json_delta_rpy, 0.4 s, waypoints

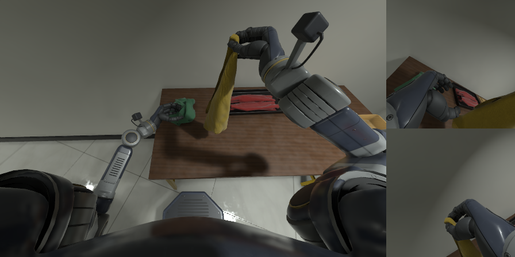R 474 -104 510, 64 73 -26, 77 -57 29, 0, tips 16 44 122, 21 56 125, 4 55 124, -13 52 122, -27 54 109. L 492 65 209, 21 -96 -17, -98 -21 0, 49, tips 15 -15 124, 21 -79 125, 4 -79 125, -13 -80 121, -28 -82 109. Base. Head 0 57. Camera 103 0 674, 54 0 -84, 0 -100 0

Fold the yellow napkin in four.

{"right": {"position": {"x": 2.9, "y": -2.6, "z": -0.6}, "rotation": {"roll": 0.1, "pitch": 0.0, "yaw": -6.9}, "thumb": {"thumb_x": 0.9, "thumb_y": 5.7, "thumb_z": -2.1}, "index": {"index_x": -0.3, "index_y": -5.1, "index_z": -1.9}, "middle": {"middle_x": 0.1, "middle_y": -1.0, "middle_z": -0.9}, "ring": {"ring_x": 0.0, "ring_y": -0.1, "ring_z": 0.0}, "little": {"little_x": -0.1, "little_y": -0.1, "little_z": 0.0}}, "left": {"position": {"x": 5.4, "y": -16.3, "z": 4.9}, "rotation": {"roll": 0.0, "pitch": 0.1, "yaw": 2.3}, "grip": 0.50, "thumb": {"thumb_x": 0.0, "thumb_y": -1.1, "thumb_z": 0.0}, "index": {"index_x": 0.0, "index_y": 0.5, "index_z": 0.0}, "middle": {"middle_x": 0.0, "middle_y": 0.1, "middle_z": 0.0}, "ring": {"ring_x": 0.0, "ring_y": 1.1, "ring_z": 0.0}, "little": {"little_x": 0.0, "little_y": 0.8, "little_z": 0.0}}}
